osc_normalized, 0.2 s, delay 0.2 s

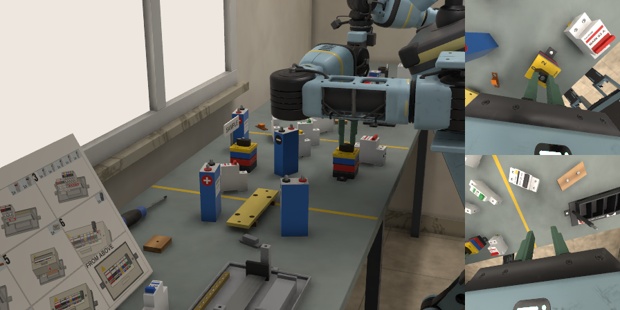R 387 -410 1063, 1 1 -100, -8 -100 -1, 33. L 339 -51 957, 1 0 -100, -93 -36 -1, 18. Base. Camera 23 1484 1470, 36 -87 -34, -93 -38 -2

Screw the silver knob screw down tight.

[0.000, 0.000, 0.000, 0.000, 0.000, 0.000, 0.39, 0.001, 0.013, 0.084, 0.000, 0.000, 0.000, 0.58, 0.000, 0.000, 0.000]
